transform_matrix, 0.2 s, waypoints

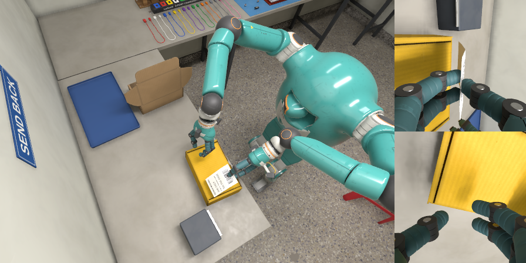R 596 -57 146, 21 15 -97, -29 95 8, 26, tips 0 -22 145, 12 21 147, -12 21 147. L 550 98 178, 79 -7 -61, 61 -5 79, 0, tips 0 8 145, 12 -5 146, -12 -5 146. Base. Camera 817 239 956, -27 -40 -88, -87 49 5
right matrix: -0.933 -0.290 0.212 0.596 -0.263 0.954 0.145 -0.057 -0.245 0.080 -0.966 0.146; gripper: 0.026; thumb: 0.000 -0.022 0.145; index: 0.012 0.021 0.147; middle: -0.012 0.021 0.147
left matrix: 0.085 0.609 0.789 0.550 0.996 -0.053 -0.066 0.098 0.001 0.791 -0.611 0.178; gripper: 0.000; thumb: 0.000 0.008 0.145; index: 0.012 -0.005 0.146; middle: -0.012 -0.005 0.146
base: 0.000 0.000 0.000

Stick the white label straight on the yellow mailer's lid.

right matrix: -0.933 -0.289 0.214 0.599 -0.262 0.954 0.147 -0.042 -0.247 0.081 -0.966 0.142; gripper: 0.012; thumb: 0.000 -0.016 0.143; index: 0.012 0.017 0.145; middle: -0.012 0.015 0.145
left matrix: 0.101 0.607 0.789 0.526 0.995 -0.058 -0.083 0.067 -0.004 0.793 -0.609 0.169; thumb: 0.000 -0.006 0.138; index: 0.012 0.005 0.142; middle: -0.012 0.005 0.142
